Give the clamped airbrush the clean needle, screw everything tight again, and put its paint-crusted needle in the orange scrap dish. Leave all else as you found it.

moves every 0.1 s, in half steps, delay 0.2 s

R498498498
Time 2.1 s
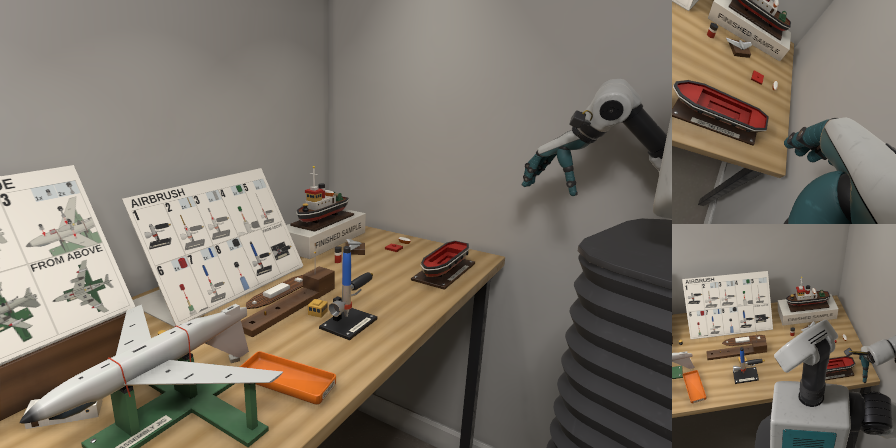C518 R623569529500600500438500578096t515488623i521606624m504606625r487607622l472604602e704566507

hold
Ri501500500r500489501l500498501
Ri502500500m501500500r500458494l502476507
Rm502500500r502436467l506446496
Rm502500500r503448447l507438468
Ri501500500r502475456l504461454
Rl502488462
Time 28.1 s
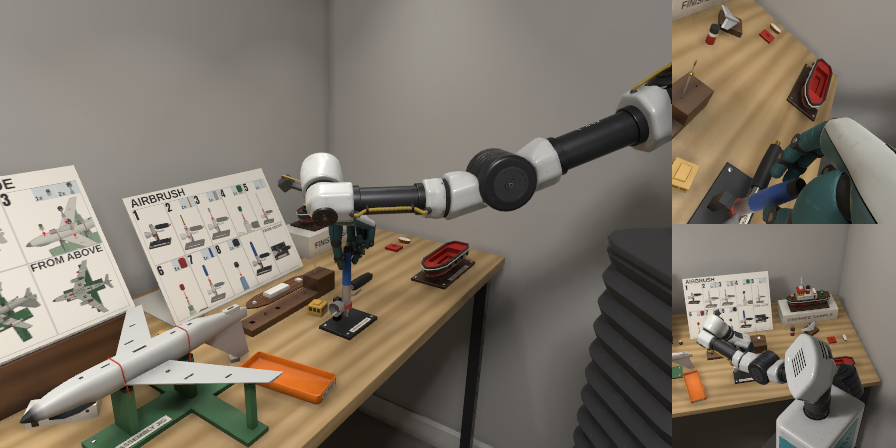C518 R503598481500600500556500583022t515528625i523565625m507565625r490540566l479539560e568547450

Rt500506500i500495500m500495500
Rt500500499i500495500m500495500
Ri500495500m500495500
Ri500495500m499500500
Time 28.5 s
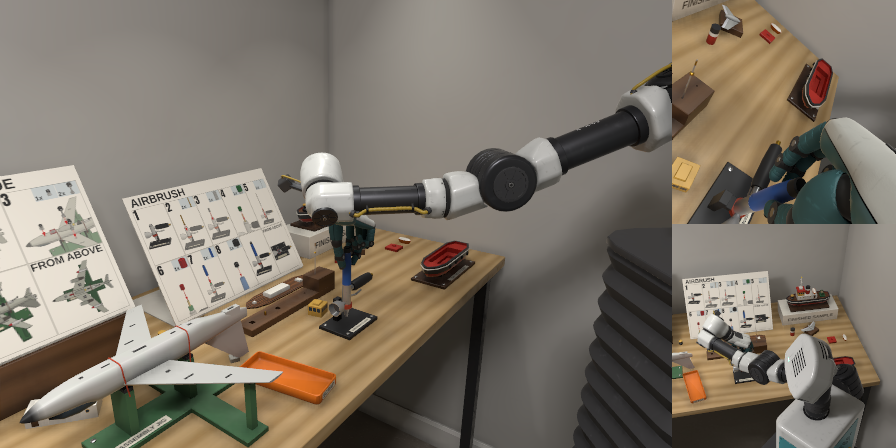C518 R503598481500600500556500583014t515531625i523561625m507560625r490540566l479539560e568547450

Ri500495500m500501500
Ri500495500
R502496496t501503499i500499499m500498499
Rt501508498i499498498m500495498r500500498l500501498
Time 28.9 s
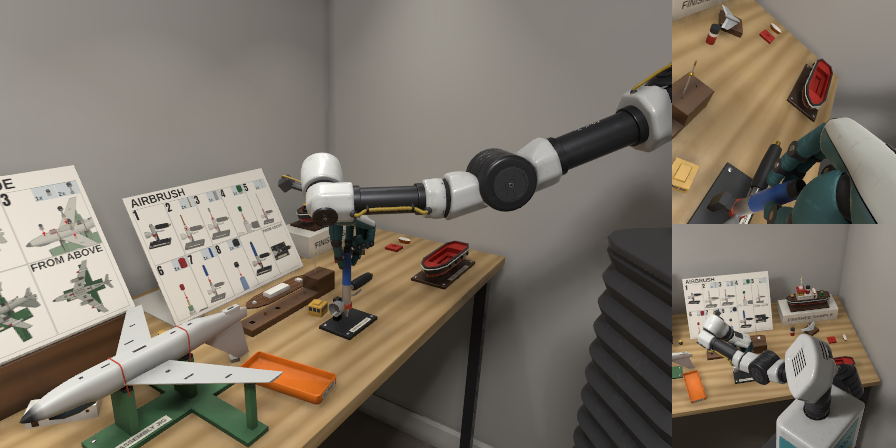C518 R503598481500600500556500583013t514530624i524555626m506560626r490540566l479539560e569547450

Rt501509498i499497498r500500497l501500497
hold
R502496498500486500500t501509498i499495498m499495498r500500497l501500497
R502496498500462500500t501511497i499494498m499494498r500500497
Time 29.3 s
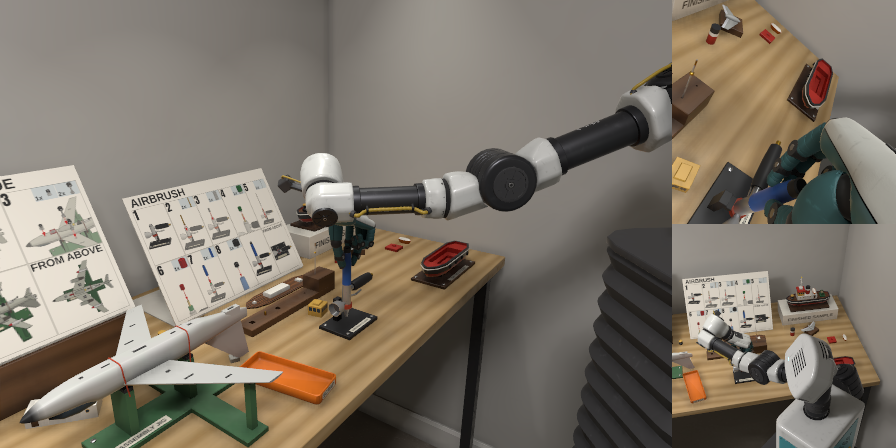C518 R503598481500600500556500583010t515532624i524555625m507558625r490540564l479539558e568547450

R504496499500444502500l500500498
R504496497500432502500r500500497l500500498
R502496498500414500500t500513496i498494498m500494497l500500498
R502496498502398500500t500514496i498493498m500493497r500501497l500501498
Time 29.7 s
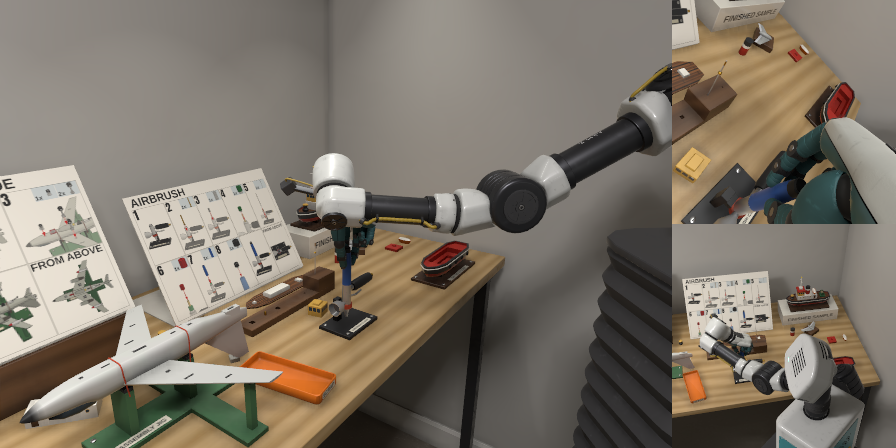C518 R503598481500600499531501595009t516532624i524555625m506558625r490540561l479539555e573556450

R504496499502390500500t500516495i498492497l500501498
R504496499500388500500
R504496499500388500500t499515495r499501498l500501499
R504496500500388502500m500492496l500501499
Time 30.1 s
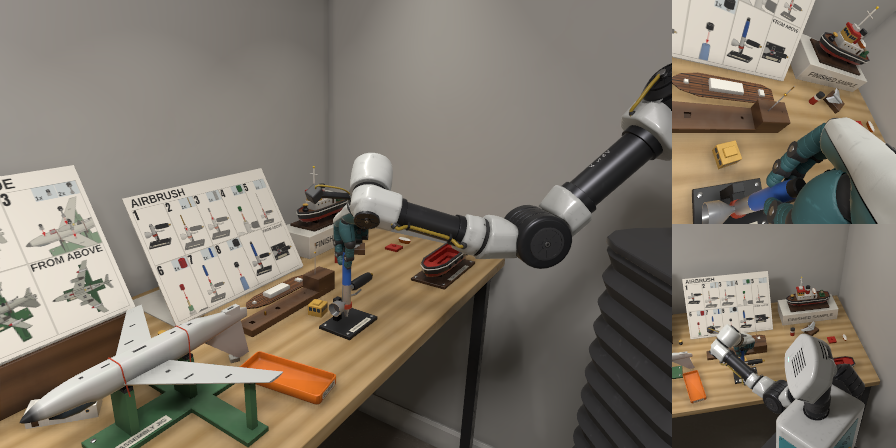C518 R503598481501600500454501589008t516533624i524555625m506558625r491541558l479540552e590576452

R504496500500388502500
R504496500500388500500
R504496500500386500500r500502499
R504496502500386500500
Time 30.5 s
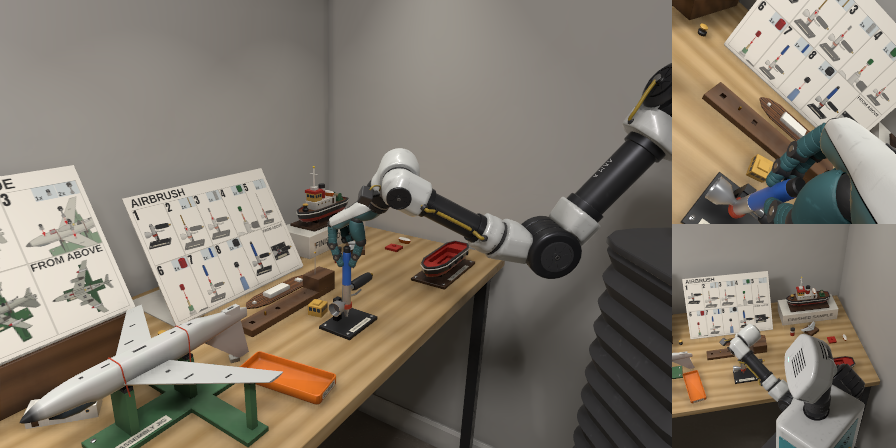C518 R503598481500600500409500541009t516533624i524555625m507558625r490542556l478541551e597581460

R504496502498386500500
R502496502498388500500
R502496502498390500500
R502496502498390500500
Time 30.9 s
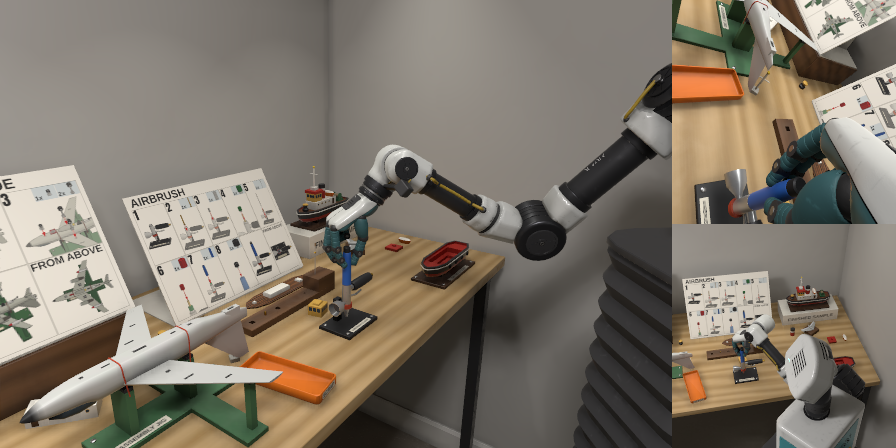C518 R503597481500600501407501464009t516533624i524555625m507558625r490543556l478541551e598579478

R501496504498392500500
R501496504498398500500
R501496504498416500500
R500496502500438498500
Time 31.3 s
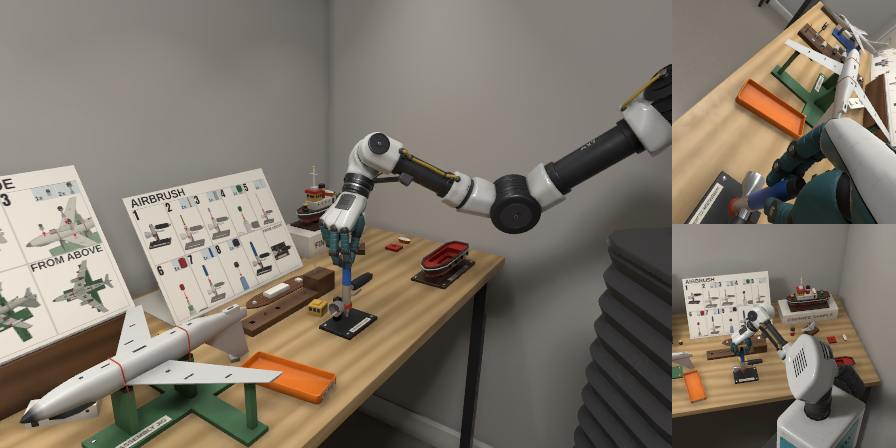C518 R503598481499600500463500407009t516533624i524555625m507558625r490543556l478541551e584564484

R500496502500452498500t498514495
R500496502500454500500
R500496502500458500500
R500496502502472500500
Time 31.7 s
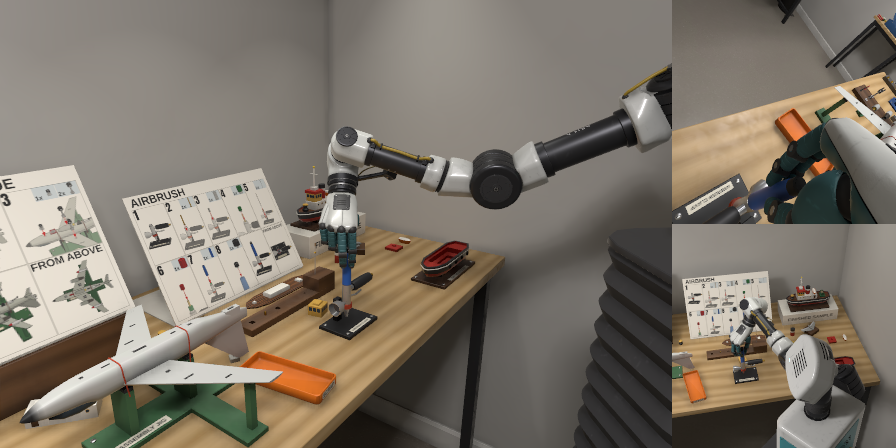C518 R503597481500600500497500400009t516533624i524555625m507559625r490543556l478541551e576554481

R500496500
hold
hold
R500496500500500498500t498510497i498493497m499493497
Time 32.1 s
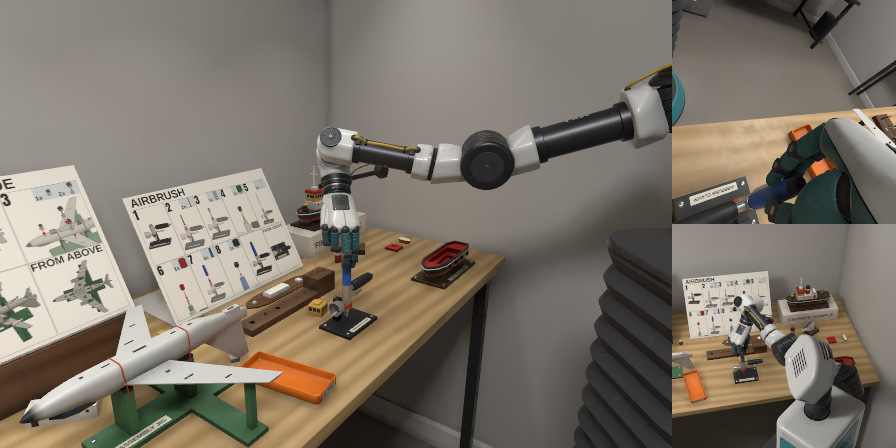C518 R503597481500600500514500401009t516533624i524555625m507559625r490543556l478541551e570544478

R500496500500498498500t499503499i499498499m500497499
R500496500500498500500t500499500i500501500m500501500
Rt500497500i500503500m500503500
R502496500500498500500t500495500i500504500m500505500
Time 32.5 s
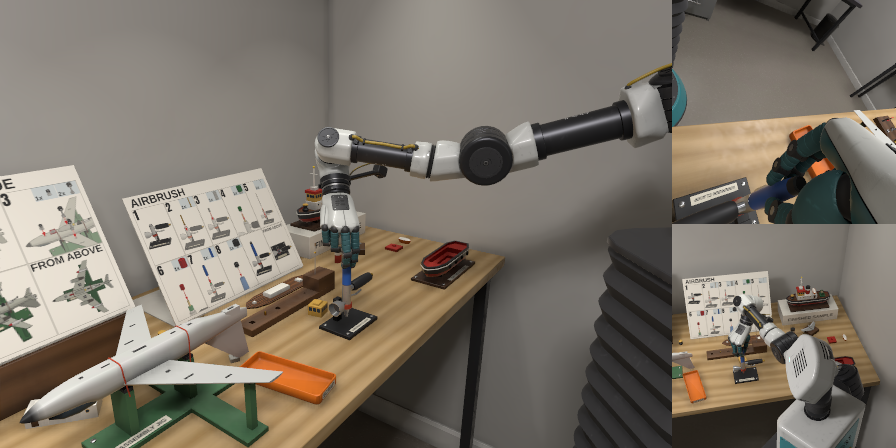C518 R503597481500600500516500401010t516533624i524556625m507559625r490543556l478541551e569541477

R502496498500500500500t500494500i499509499m500506499r500498504l500500503
R502496496500514500500t500498501i500509500m499506500l500499503
R504496497500528498500i499507499m499502500r500498507l501498506
R506496499500536498500i499501500r500500504l500499503
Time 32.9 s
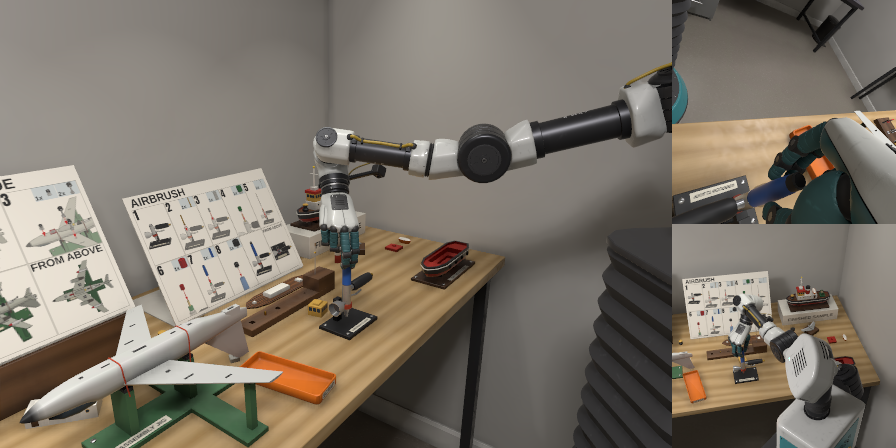C518 R502598481499600500514500401023t516527624i524565625m507566625r490542559l478541553e569543478

R504494499500538500500t499500500i499498500r500500504l500500503
R504496499500538500500m500499500r500500502l500500502
R504496497500540500500r500500502
R502496496500558500500r500500502
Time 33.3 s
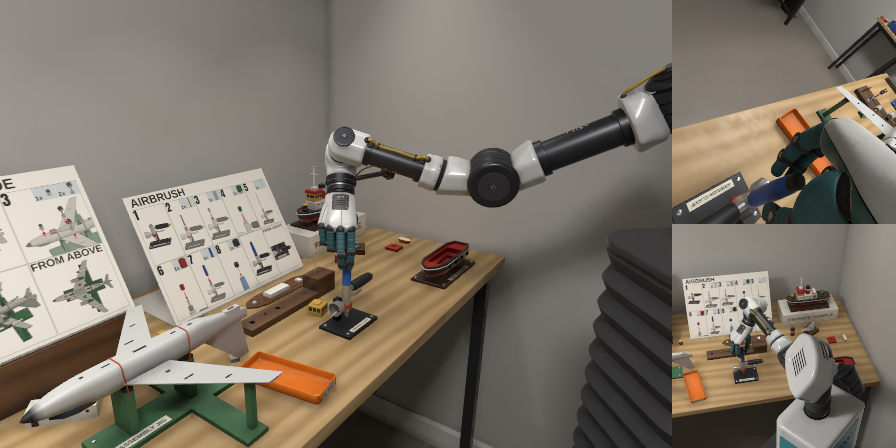C518 R503597481500600500492500400023t515528625i523567625m506566625r490541563l478540557e575553481

R502496498500580502500l501500501
R504496499500596502500r500499501
R504496499500604500500r500499501
R502496496500610500500l500500501
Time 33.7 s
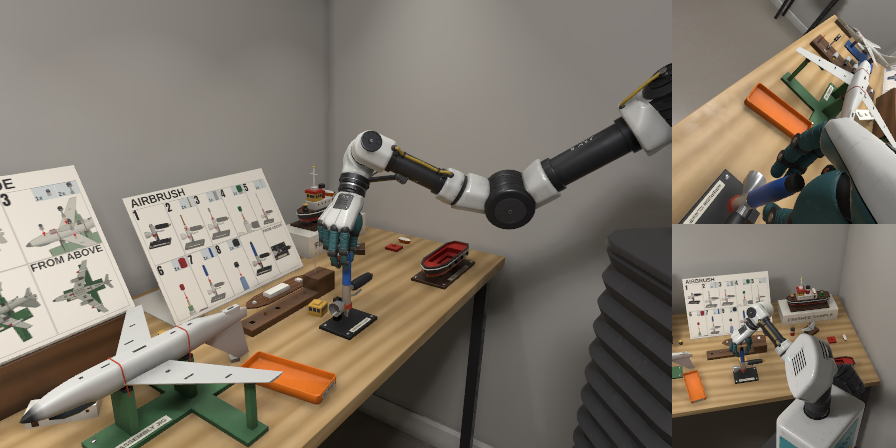C518 R503598481500600500449500414023t515528624i523566625m506566625r490541565l479539559e585565485

R501498494500614500500
R500498496500614502500
R500496496500614500500
R502496498502614500500
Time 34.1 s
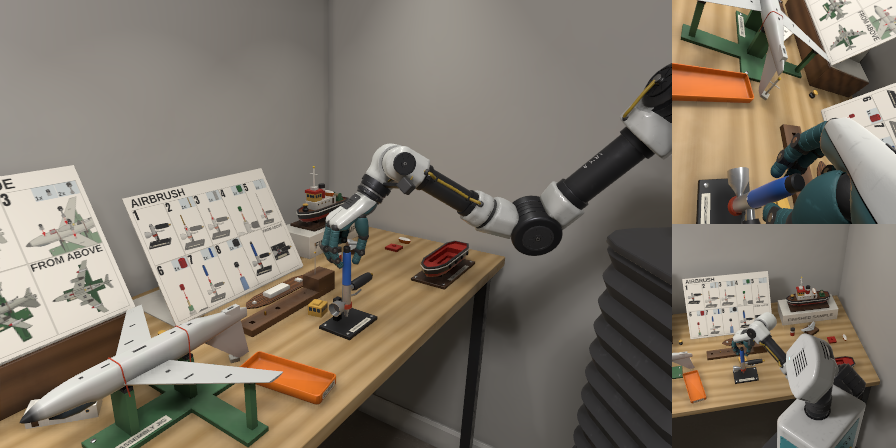C518 R503597481501600500404500473023t515528624i523566625m506566625r490540566l479539560e597578481

R502498498502614498500
R500498498502614498500
R500496496502614498500
R500496496502614498500
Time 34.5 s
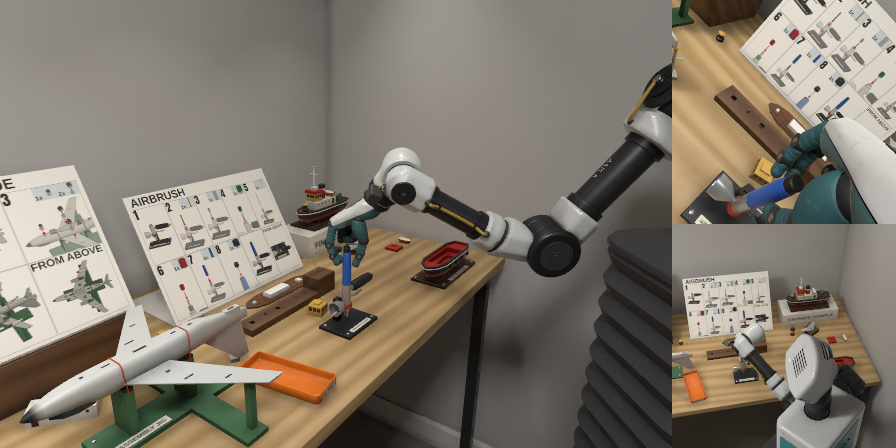C518 R503598481500600499418501557023t515528624i523566625m506566625r490540566l479539560e596581459

R500496496502612498500
R502496496502614498500
R502496496500612498500
R502494496500604498500
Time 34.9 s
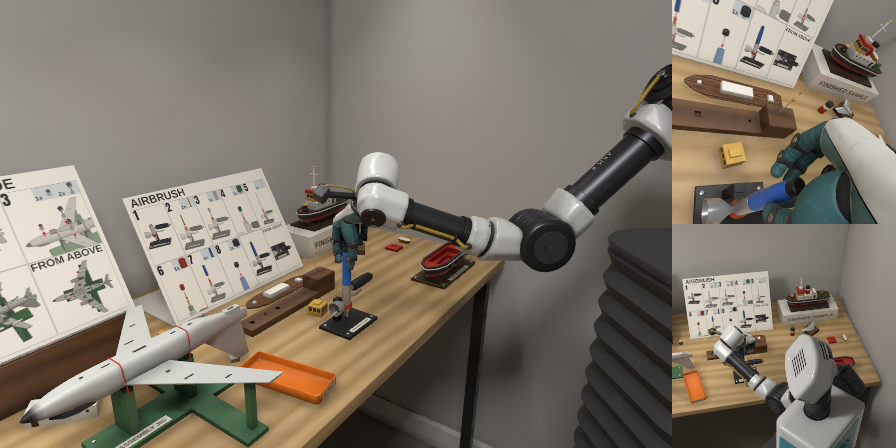C518 R503598481499600499472501596023t515528624i523566625m506566625r490540566l479539560e589575451

R502494498502584498500
R502494500502572500500
R504496499500560500500
R504494499500536500500
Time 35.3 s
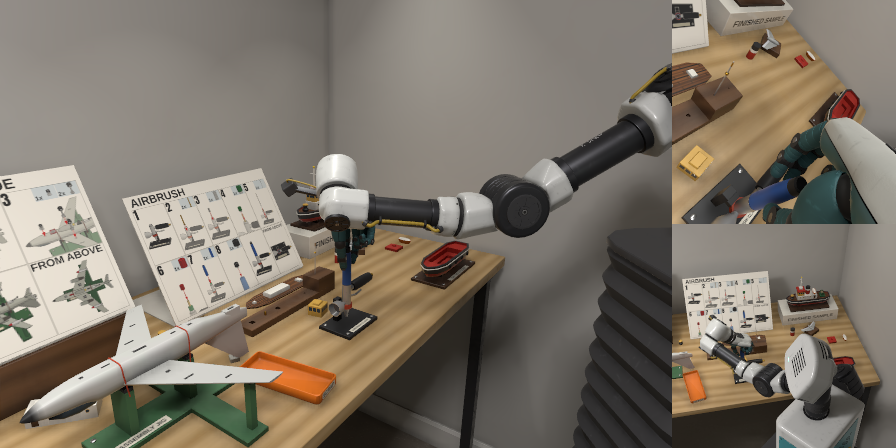C518 R503598481500600500536500593023t515528624i523566625m506566625r490540566l479539560e575558449

R504494499500514500500
hold
hold
Rt500502500i500498500m500498500
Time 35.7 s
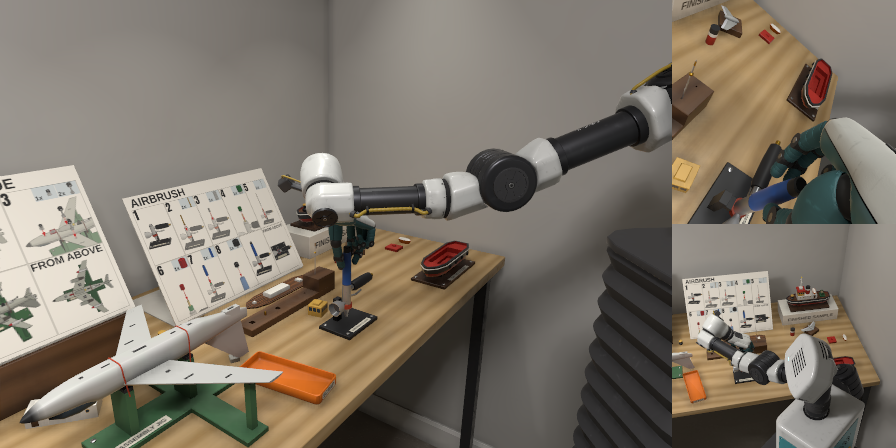C518 R503597481500600500556500583023t515528624i523566625m506566625r490540566l479539560e569547450

Rt500505500i500496500m500495500
Ri500496500
Rt500505500i500495500m500495500
Rt500499500i500495500m500495500
Rt500499500i500495500m500495500
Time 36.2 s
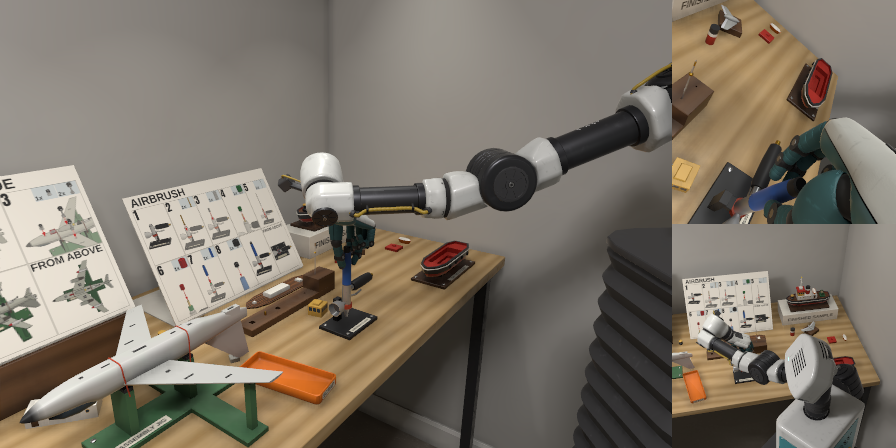C518 R503597481500600500556500583014t515531625i523561625m506561625r490540566l479539560e568547450

Ri500495500m500500499
Ri500495500m500501499
Ri500495500
Rt501508498i500498499m500496499r500500499
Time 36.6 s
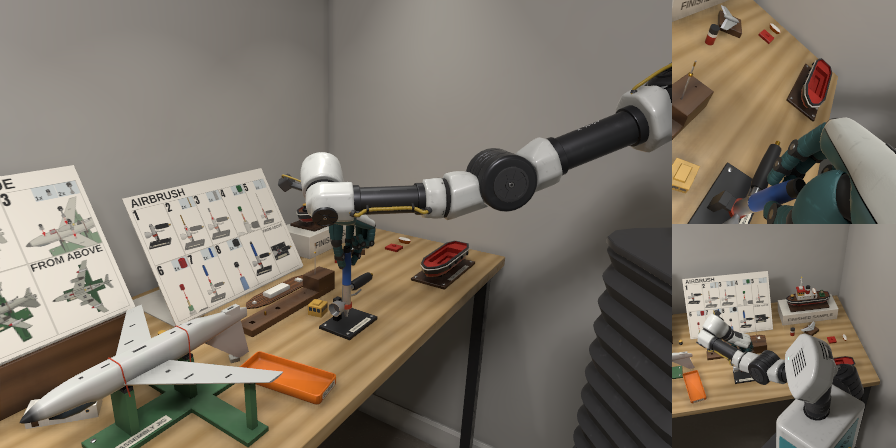C518 R503597481500600500556500583013t515530625i524557626m506559625r490540566l479539560e569547450

Rt501513497i499497498m500494499r500500497l500500497
Rt501510497l501500497
R504496497500498500500t501510497i499496498m500495498r500500497
R502496498500480500500t501511497i499494498m499493497r500500497l501501498
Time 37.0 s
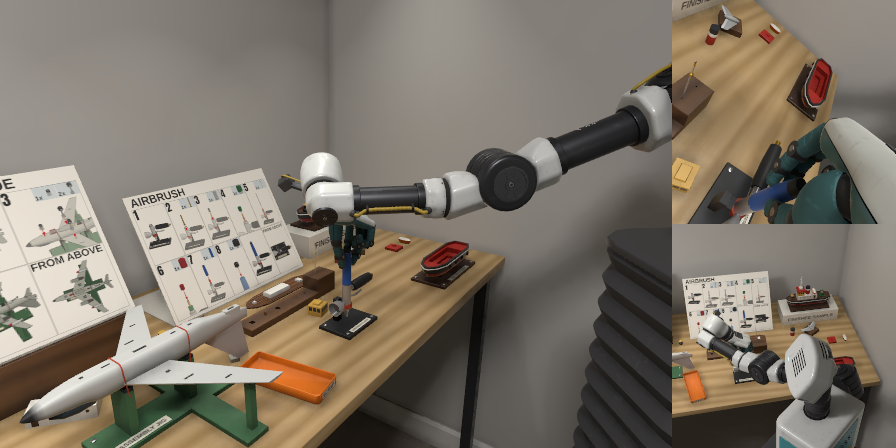C518 R503597481500600500556500583010t515532624i524556625m506559625r490540564l479540558e568547450

R502496498500456500500t501512497l500500498
R504496499500440500500i498494498r500500497l500500498
R504496497500426500500i498496498r500500497l500500498
R502498498500408500500t500513496i498494498m500493497l500501498
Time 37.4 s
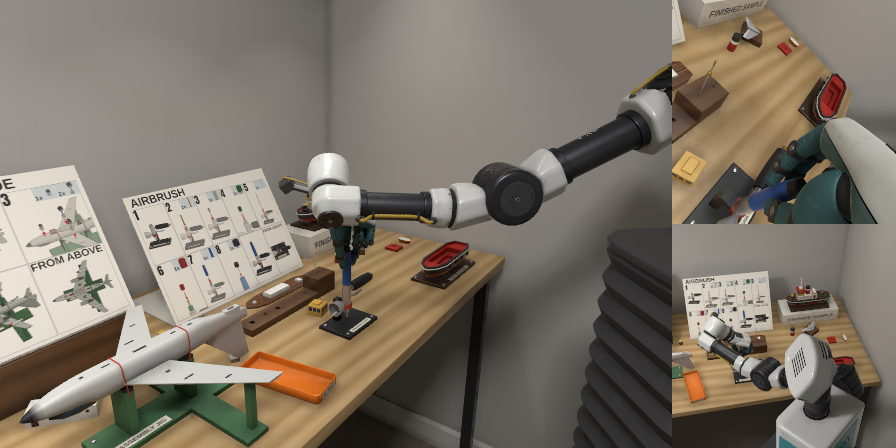C518 R503597481500600500534500594009t516533624i524555625m506558625r490540561l479540555e574557449

R504498499500394502500t499515495i498493497m500492496r500501497l500501498
R504498499500388502500t499516494i498492497m500491496l500501498
R504498499502388500500l500501498
R504498500502388500500r500501499
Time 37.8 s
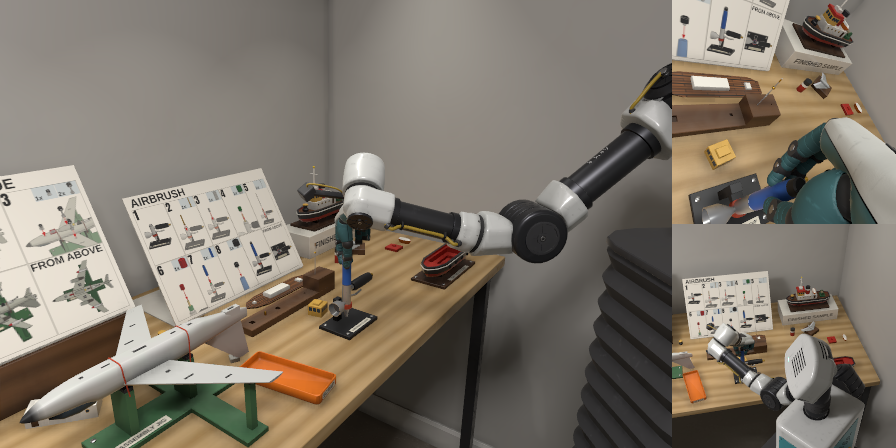C518 R503597481500600499476501597009t517533624i523556625m506558625r490540558l479541553e584570450

R504498500500388500500t498516495i499492497
R504496500500388500500
R504496500500388500500r499501499
R504496502498386500500
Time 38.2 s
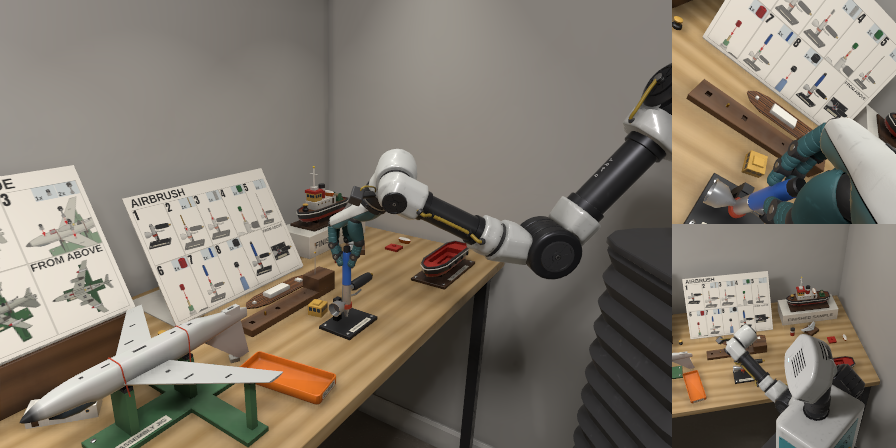C518 R503597481501600500411500545008t517533624i524556625m506558625r490541557l478542551e597581461

R502498502498388500500
R502498502498388500500
R502498502498388500500
R502498502498388500500t497515494r500501500
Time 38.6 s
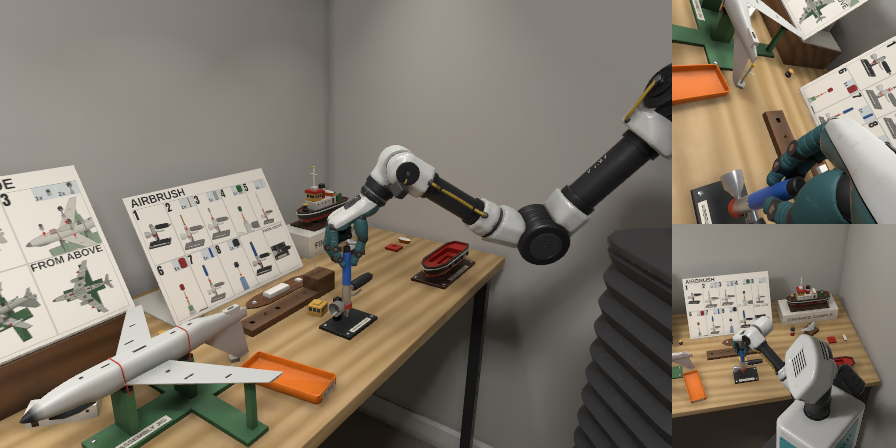C518 R503597480501600501402501478008t516533624i524555625m506558625r490542556l478542551e598580475

R502496502498388500500
R501496504498392500500
R500496504498402500500
R500496502498424500500
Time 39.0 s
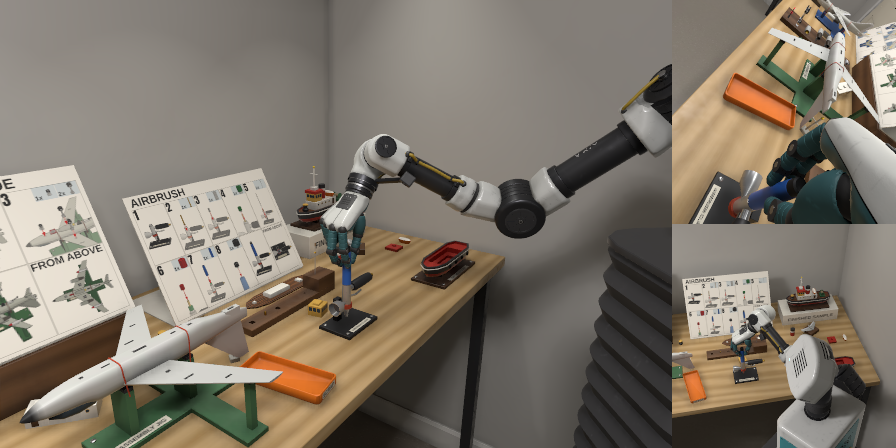C518 R503597481500600501453501412008t516533624i524555625m506558625r490543556l478542551e587566485

R500496502500442500500
R500496502500452500500
R500496502500454500500
R500496500500462498500t496514495m500490495
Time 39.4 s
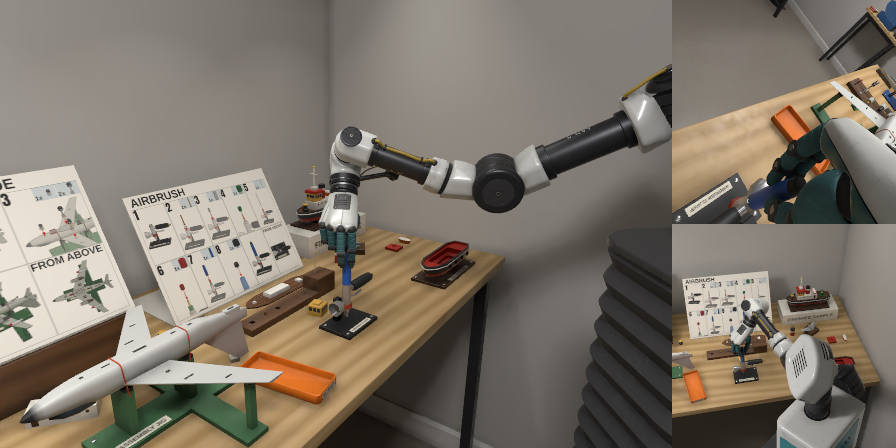C518 R503597481499600500496500400008t516534624i524556625m506558625r490543556l478542551e575553481

R500496500502478498500
hold
hold
hold
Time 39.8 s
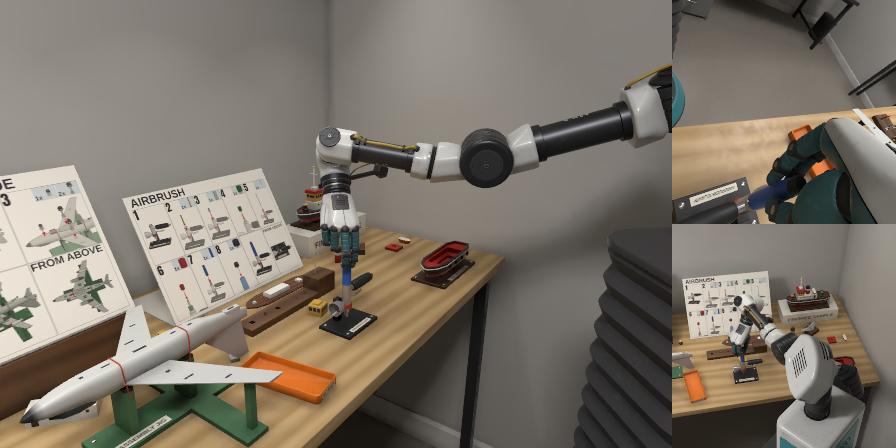C518 R503597481500600500514500401008t515534624i524556625m506559625r490543556l478542551e569543478

Rt499508498i499496498m500494497
R500496500500500500500t500501500i500499500m500499500
R500496500500498500500t500498500i500502500m500502500
Rt500496500i500504500m500504500
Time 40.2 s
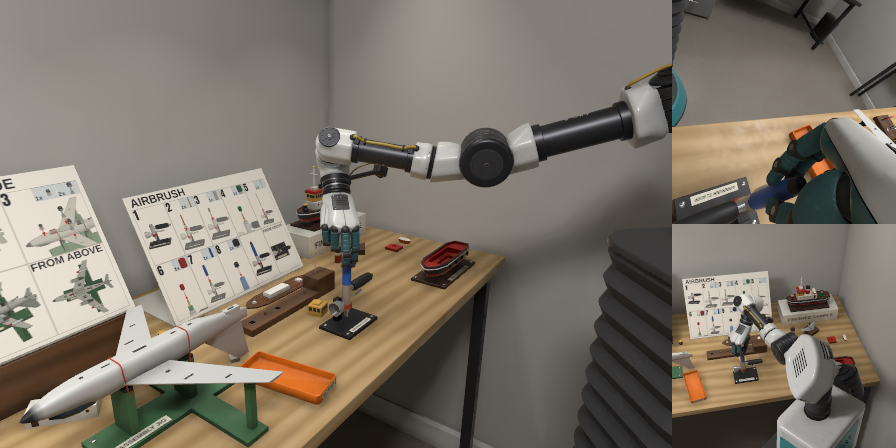C518 R503597481500600500515500401009t515533624i525556625m506559625r490543556l478542551e569542478

R500496498500498500500t500494500i500508500m500506500r500499502l500499501
R502496496500500500500i500508499m500506499l501498503
R502494496500514500500t500498501i499507500m500503500r500498506l501498506
R506496497502528500500i499503500r500499504l500500504
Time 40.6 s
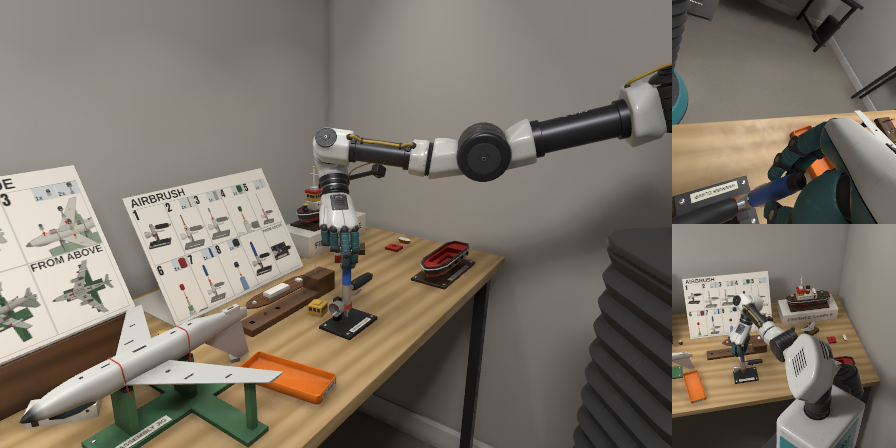C518 R502597481500600500517500401021t515528624i525564625m506565625r490542558l478541552e568539477

R508496499500536500500i499500500l500500503
R506496499500538500500m500499500r500500502l500500502
R502494498500538500500i500498500r500500502
R502496496500540500500r500500502l500500502
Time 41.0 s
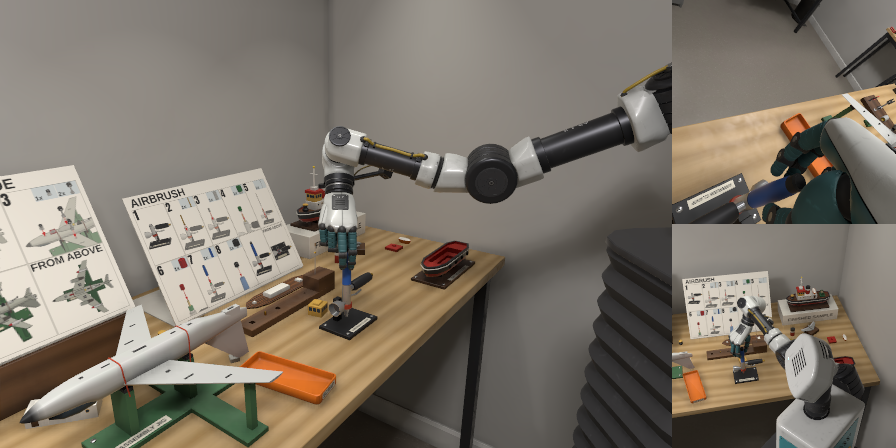C518 R503597481500600500495500400023t515528625i524567625m506566625r490541562l478540557e575553481

R502498498500560500500r500500502
R502498498500582500500r500500502
R504496497500600502500
R504496497500608502500l501499501
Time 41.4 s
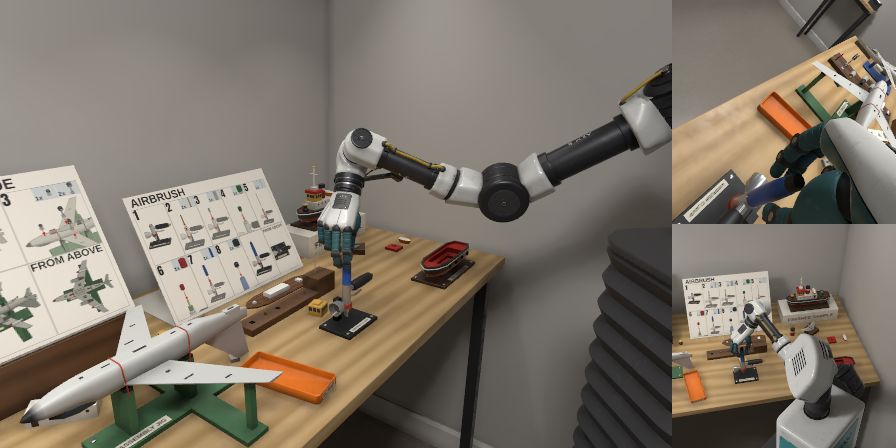C518 R503597481501600501463501407022t515528625i524565625m506566625r490541564l478540559e582561484

R502496496500612502500
R500496496498612500500
R500496496500612500500
R500498498500614500500
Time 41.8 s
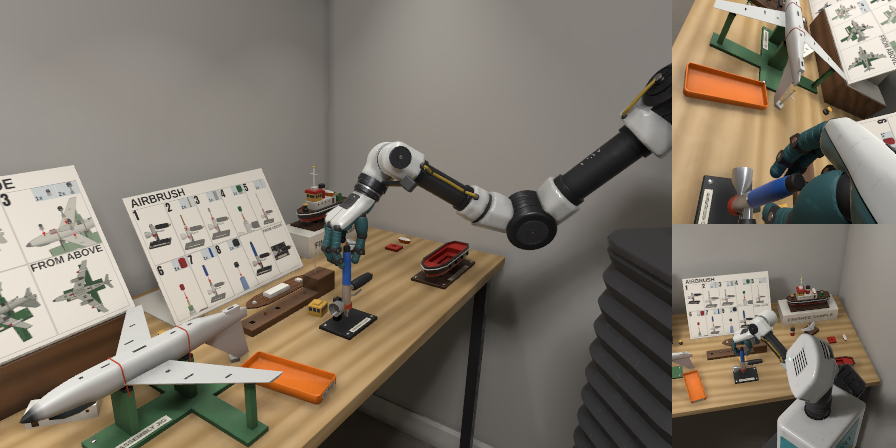C518 R503597481500600500410500456022t515528625i524565625m506566625r490541565l479539560e596576483

R502498498502614500500
R502498498502614498500
R500496496502614498500
R500496496502614498500
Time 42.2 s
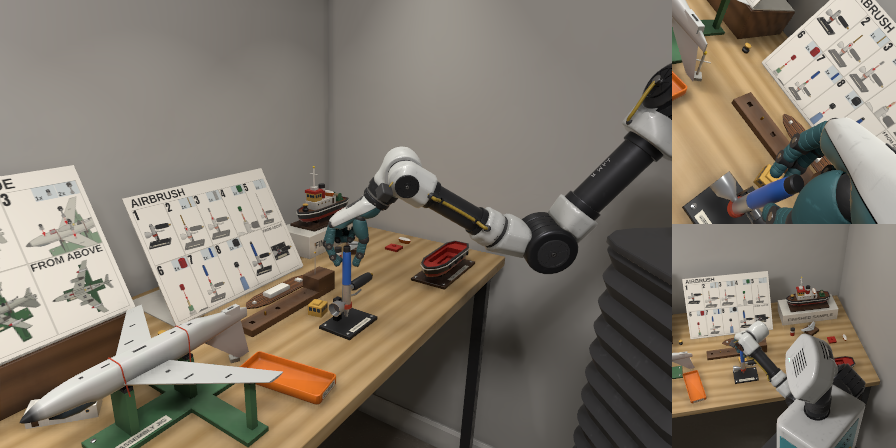C518 R503597481500600499405500532022t515528625i524565625m506566625r490541565l479539560e599582467

R500496496502614498500
R500496496502614498500
R502496496502614498500
R502496496502614498500
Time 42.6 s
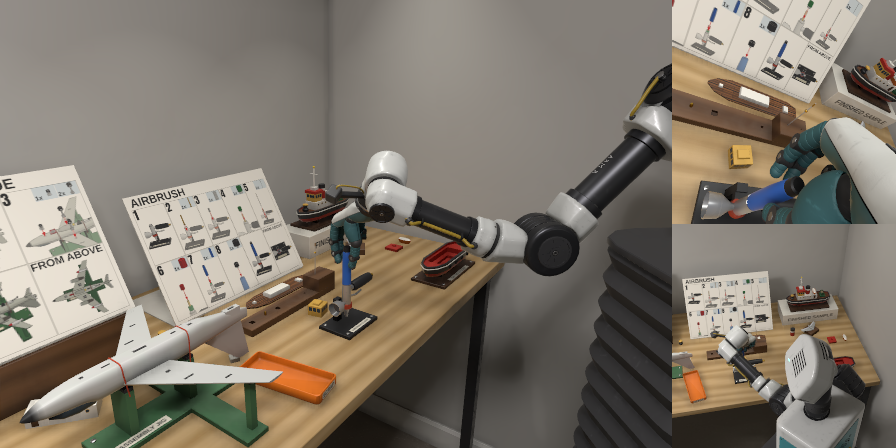C518 R503597481499600499455501589022t515528625i524565625m506566625r490541565l479539560e591577453

R502494498500600498500
R502492498500584498500
R502494500500574498500
R504494499500558500500
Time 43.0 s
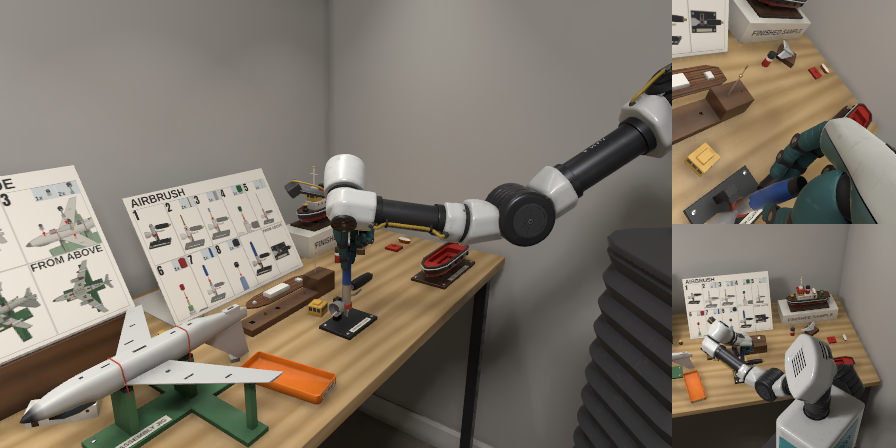C518 R503598481500600500526500596022t515528625i524565625m506566625r490541565l479539560e577562449

R504494499500532500500
hold
hold
hold
